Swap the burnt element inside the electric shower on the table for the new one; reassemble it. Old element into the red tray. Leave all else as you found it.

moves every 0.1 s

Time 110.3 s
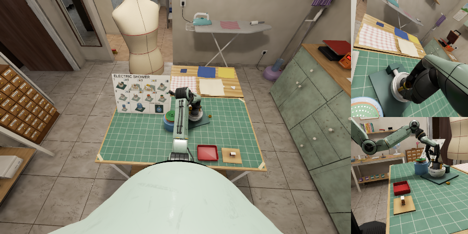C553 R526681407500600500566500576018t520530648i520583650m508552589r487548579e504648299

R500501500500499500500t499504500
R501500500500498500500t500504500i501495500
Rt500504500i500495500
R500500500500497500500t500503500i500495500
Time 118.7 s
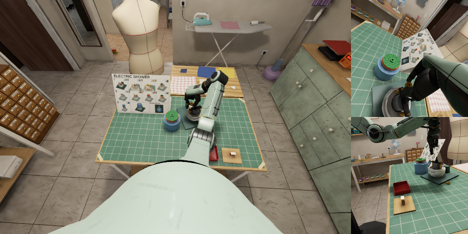C553 R526669404500600500410500544007t520537649i521574650m508554578r487551570e527631316

R504501477500517501500t501509498i501490497
R503503476500517500500t501510497i502489496r500501498
R504506475499517500500t501512497i502488496m500500499
R504509476499517500500i502488496
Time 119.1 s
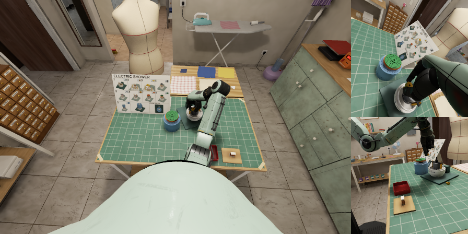C553 R528670393500600500425500566006t520538648i521573650m508554577r487552568e524643303

R503516477500517500500
R503524477500517500500
R504534477499516500500
R504542478500515500500
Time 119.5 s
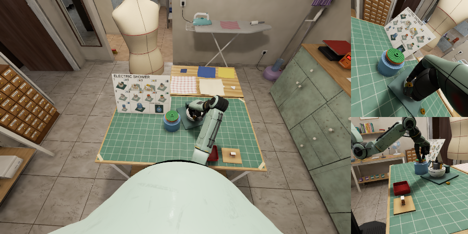C553 R530680383500600500445500583006t520538649i521573650m508554576r487552568e518652287

R503546480500514500500t502511497i501490497
R502547482500513499500t502512497i501489497
R502547485500511499500
R501546488500508500500
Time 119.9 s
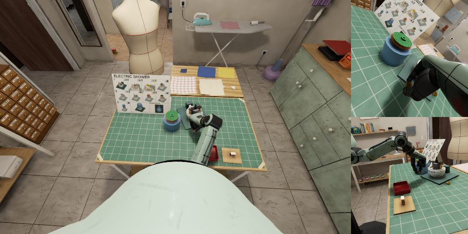C553 R531701375500600499463500593006t520538648i521573650m508554576r487552568e512658272

R501537493501505500500i502488496
R501526497
R500513499500500499500
Rt501510497i501490497
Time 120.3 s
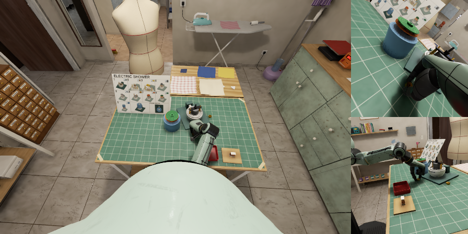C553 R531713373499600500467500594006t520538649i521573650m508554576r487552568e510659268

Rt501509498i501492498
R500500500t501505499i501495499
Rt501504499i501496499
Rt500502499i500498499
